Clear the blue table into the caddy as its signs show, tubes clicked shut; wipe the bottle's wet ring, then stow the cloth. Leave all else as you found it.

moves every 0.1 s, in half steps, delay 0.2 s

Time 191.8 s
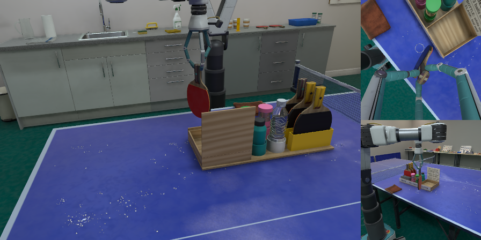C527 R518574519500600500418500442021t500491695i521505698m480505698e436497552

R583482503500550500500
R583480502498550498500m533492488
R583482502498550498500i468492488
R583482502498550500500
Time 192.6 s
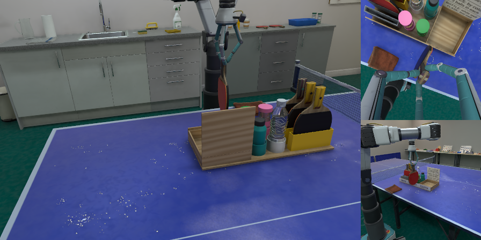C527 R546569518500600500400500499021t500491695i521506698m480506698e462494536

R583484502498548500500e573484478
R583484500498550500500
R584484498498550500500m533492487
R584486498500550500500
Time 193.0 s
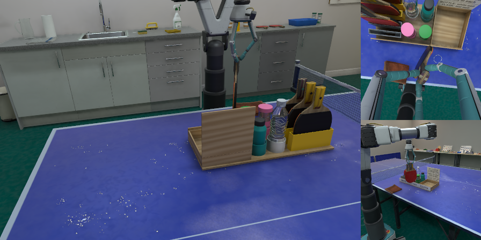C527 R560566518500600500404500527021t500491695i521506698m480506698e474492532

R584486496500550498500i467493487
R582486493498550498500
R583486491498550500500
R583488489498548500500
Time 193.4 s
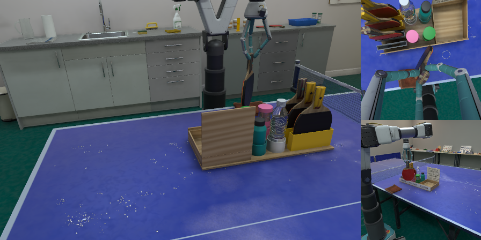C527 R572565517500600501414500550021t500492695i521506698m480506698e484491530

R583490485500548500500m534492487
R582492481500550500500i466492487
R581494477498550500500
R580496473498550500500
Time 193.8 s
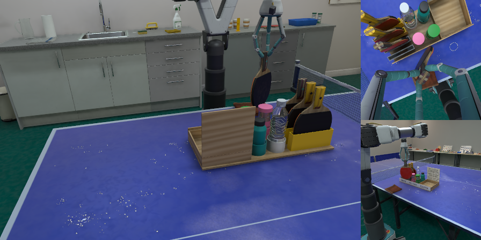C527 R587563515500600500434500575021t500492695i520506698m480506698e501490529

R576500470498548500500
R573502465498546498500i466493487
R562504466498540498500
R554502468498534500500m534493487
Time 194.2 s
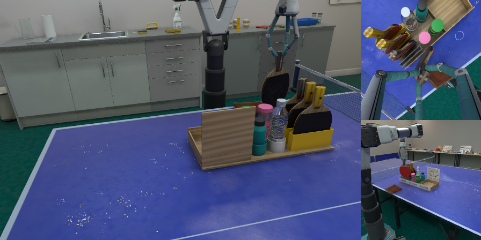C527 R598563510500600500454500589021t500492695i520506698m480506698e512490530

R543502475498528500500t500506498i467493488
R531500483500520500500
R520500489500514500500
R513498494
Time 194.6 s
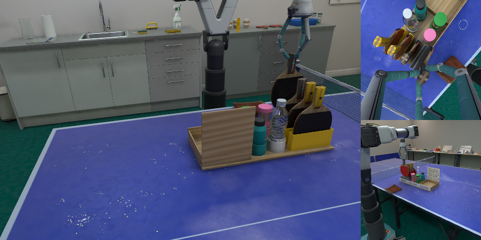C527 R608564504500600500476500597021t500492695i520507698m480506698e524491532

R506498499498504500500
Rt500505498
hold
hold
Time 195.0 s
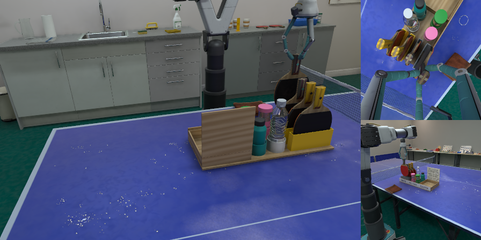C527 R610564503500600500480500598021t500492695i520507698m480506698e526491533

R502498502
R502502500i466493487
R502508500
R502514500
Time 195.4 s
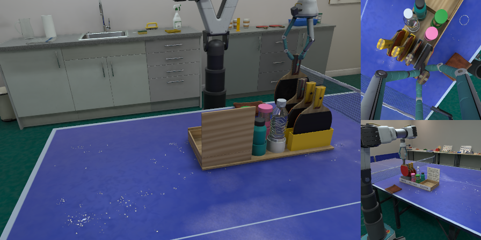C527 R610564503500600500480500598021t500492695i520506698m480506698e526491533

R502518502500498500500m534494487
R502518502
R502514502
R502508502
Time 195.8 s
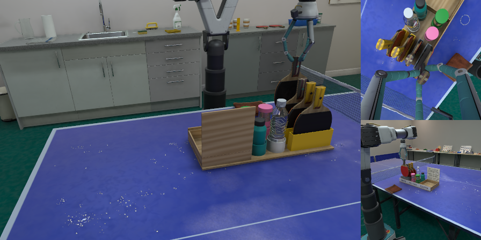C527 R610567502500600500480500598021t500492695i520506698m480506698e526493532

hold
hold
hold
R501510504t500504499
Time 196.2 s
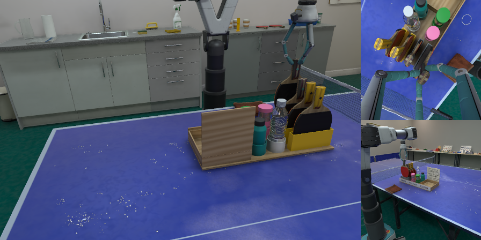C527 R610569502500600500479500598021t500492695i520506698m480506698e526494532

R501522506
R501542508498500500500
R500554510496502501500
R502560512
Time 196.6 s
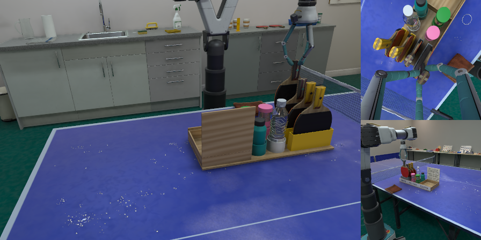C527 R610571502500600500479500598021t500492695i520506698m480506698e526495532

R502556512496502501500
R502546511496500499500
R501536508t500503499i476492491m524492491
R501522504t500501500i491498498m509498498
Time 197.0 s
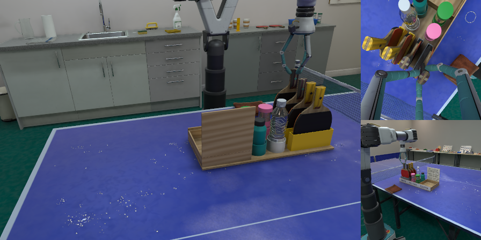C527 R610581504500600497480502598021t500492695i520506698m480506698e526500532

R501512504t500499500i500501500m500501500
Rt500499500i501501500m499501500
Rt500498500i501501500m499501500
Rt500498500i501501500m499502500
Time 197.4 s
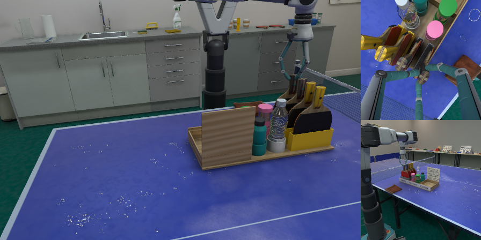C527 R610585504500600497480503598024t500490695i522507698m479506698e525501532

Rt500491501i504504500m496504500
R502498502t500487503i504507501m496507501
Rt500487503i503506501
Rt500492503i499503501m500503501
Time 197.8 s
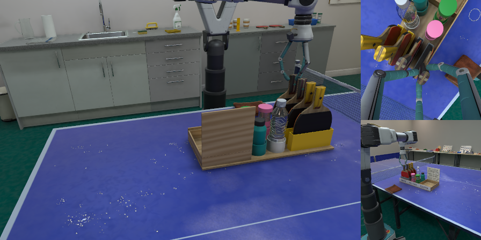C527 R610585504500600497480503598033t500484696i525509699m476509698e525501532

Rt500496501
Rt500498501i498500500
R501490506t500498500
R500478512m501501500
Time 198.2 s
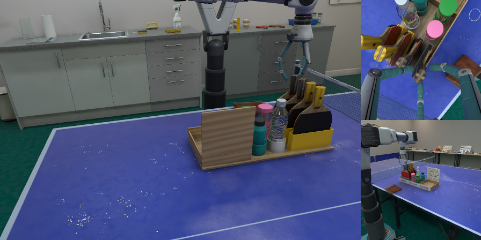C527 R610585504500600497480503598043t500473699i525514700m474514699e525501532

R496462522t500494500i504503500m496503500
R492450535
R485452552
R478466573
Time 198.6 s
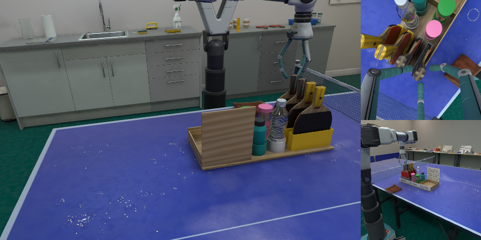C527 R610583505500600497480503598046t500471699i525514700m475515699e525500532

R471496592502500500500
R465526604
R462556607
R462574605e468526495
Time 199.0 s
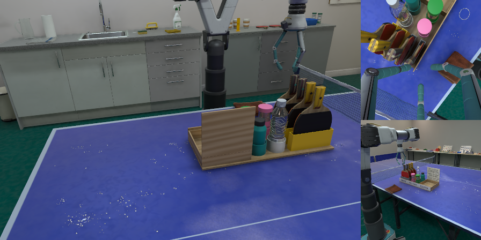C527 R606578518501600496480504598054t500467699i529517700m471516700e517496530

R463584599504500501500
R464590595
R464596593
R465596589
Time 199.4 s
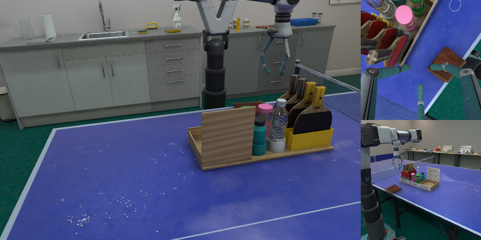C527 R601588532501600497480503598054t500467699i529517700m471516700e513499529

R466598586502500500500
R466600584
R469604580
R472608572502500500500
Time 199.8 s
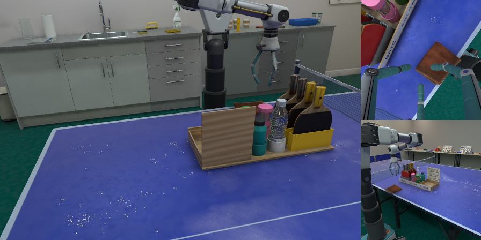C527 R594606549501600498480502598054t500467699i529517700m471516700e511510530

R476604561e507562509
R482596546e507556509
R489580529
R493560515
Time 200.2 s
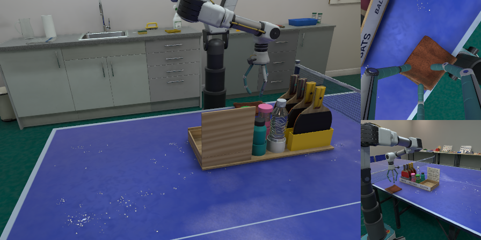C527 R589624560500600499480501598054t500467699i529517700m471516700e512520531

R499540508
R499522504
hold
hold
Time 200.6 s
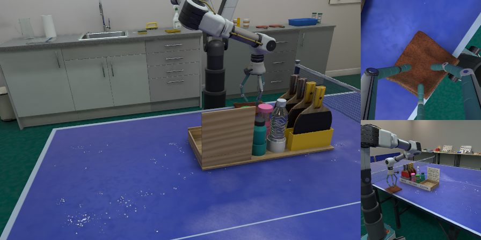C527 R588634563500600500480500598054t500467699i529517700m471516700e512525533

hold
hold
R502508502
R502520502
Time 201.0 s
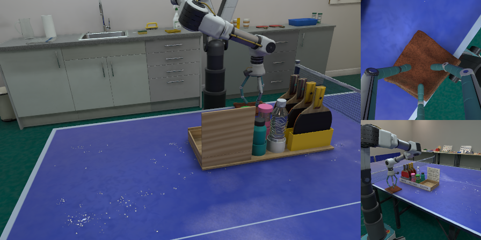C527 R588634562500600500480501598054t500467699i529517700m471516700e512526533

R502530502
R502532502
R502530502
R502524502
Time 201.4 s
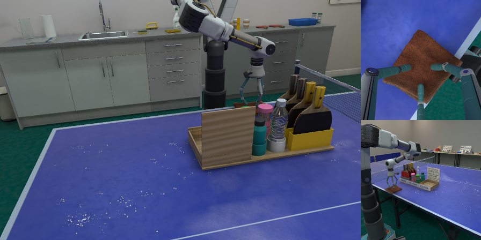C527 R588637562500600500480500598054t500467699i529517700m471516700e513527533

R502514502500500500500
hold
hold
Rt500502500i498499500m502499500
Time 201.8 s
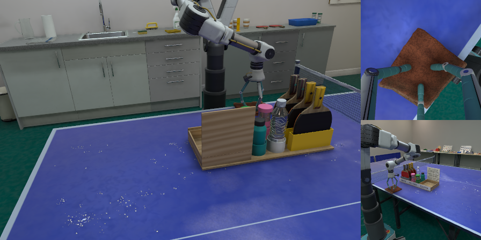C527 R588641563500600500480500598053t500467699i529517699m472516699e513530534

Rt500505500i496498500m504498500
hold
Rt500505500
Rt500505500i496498500m504498500
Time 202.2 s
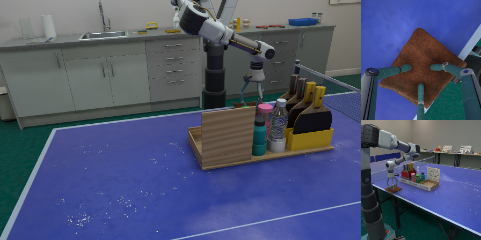C527 R588641563500600500480500598051t500468699i528516699m472516699e513530534

hold
Rt500505500
Rt500505500i496498500m504498500
hold
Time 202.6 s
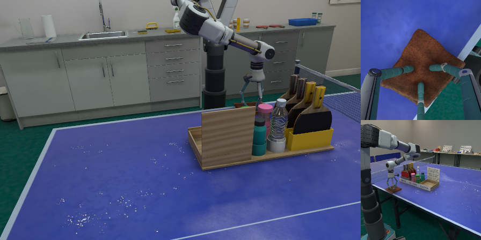C527 R588641563500600500480500598043t500474699i525514699m476514699e513530534

Rt500505500
Rt500505500i496498500m503498500
Rm503498500
Rt500505500m503498500
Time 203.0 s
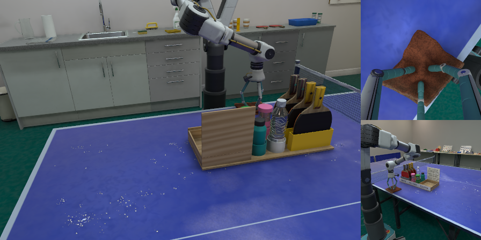C527 R588641563500600500480500598036t500479699i523513699m478513699e513530534

Rt500505500i497498500m503498500
Rt500505500i497498500m504498500
Rt500505500
Rt500505500i497498500m504498500
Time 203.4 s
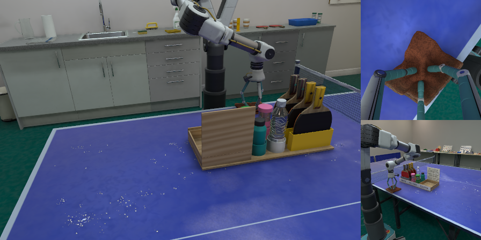C527 R588641563500600500480500598031t500483700i521512699m480512699e513530534

Rt500505500i497498501
Rt500506499i497498500m504497500
R500506502t500506499i496497500
Rt500501500i495497500m504497500
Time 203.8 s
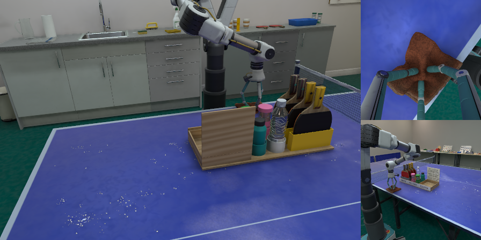C527 R588641563500600500480500598025t500487700i520512700m482511699e513530534

Rm504496500
Ri495497500
Ri495497500m505496500
Ri494497499m506496499
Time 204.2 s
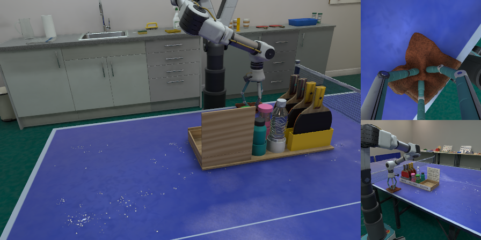C527 R588641563500600500480500598023t500488700i518510700m483511700e513530534

Rt500506498i494496498m506496498
Rt500513495i484491494m515491494
Rt500520492i476486490m524486490
Rt500521492i475486489m525485489
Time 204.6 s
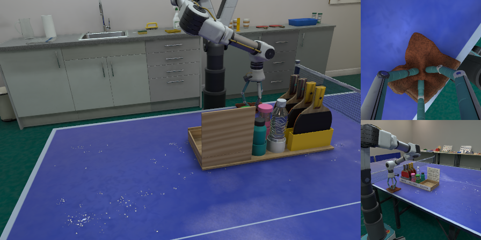C527 R588641563500600500480500598021t500488700i517510700m484510700e513530534

Rm523485490
Ri478487491
Rt500518493
hold
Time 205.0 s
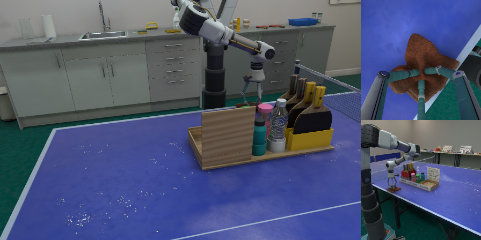C527 R588641563500600500480500598014t500491698i513508698m487509699e513530534

hold
hold
hold
hold
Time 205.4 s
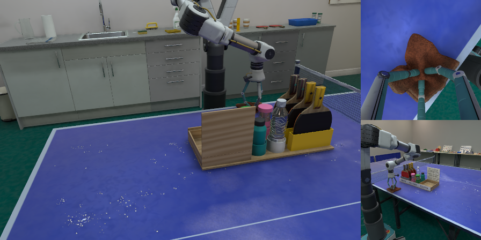C527 R588641563501600500480500598014t500491698i513508698m487509699e513530534

hold
hold
R498488502
R498472502
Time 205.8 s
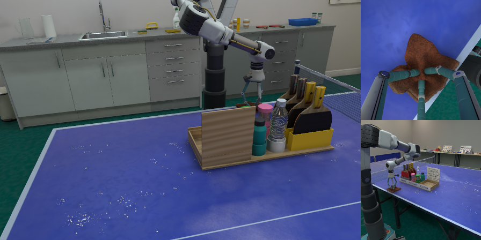C527 R588641563501600500480500598014t500491698i513508698m487509699e513530534

R500444502
R502422502
R502416502e492450487
R502424502e490450486
